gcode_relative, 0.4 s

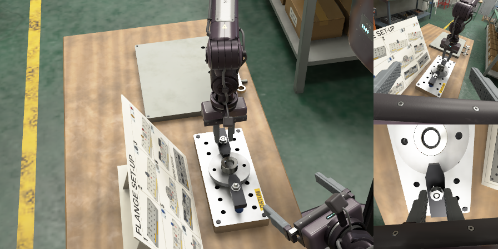R 441 -152 66, 0 0 -100, 97 -23 0, 26. L 491 272 339, 11 -95 -28, -98 -15 13, 110. Base. Camera 901 826 1208, -24 -66 -71, -93 38 -4

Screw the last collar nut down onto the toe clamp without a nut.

T1 G91 G1 X0.0 Y0.0 Z0.0 A0.1 B0.0 C43.0 S0.0
T2 G91 G1 X0.1 Y0.1 Z0.0
